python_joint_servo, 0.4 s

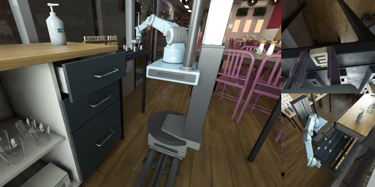R joints 50 70 19 41 -41 90 -161, 570 -474 816, 0 10 -99, -100 -10 -1, 37. Torso joints 454. Base. Camera -127 988 982, 37 -83 -42, -91 -42 3
arm.servo_j([0.869, 1.213, 0.331, 0.708, -0.709, 1.575, -2.803])
arm.gripper.move(0.037)
torso.move(0.454)
base.move(0.000, 0.000, 0.000)

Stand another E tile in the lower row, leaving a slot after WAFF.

arm.servo_j([0.867, 1.220, 0.330, 0.697, -0.711, 1.580, -2.806])
arm.gripper.move(0.023)
